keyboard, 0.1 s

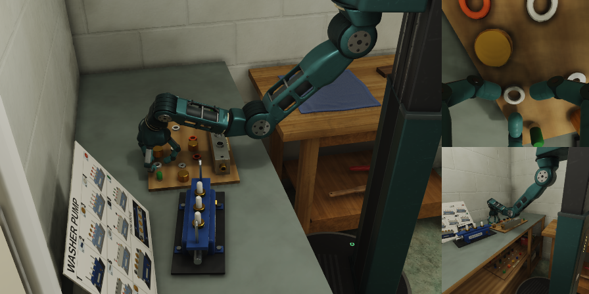R -211 914 1213, 0 100 0, 72 0 -70, 39, tips 0 -28 136, 24 14 137, -24 14 136. Base. Camera 934, -1 57 82, 100 2 0

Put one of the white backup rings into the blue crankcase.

> f4 x8 index -1 -1 0 middle 1 -1 0
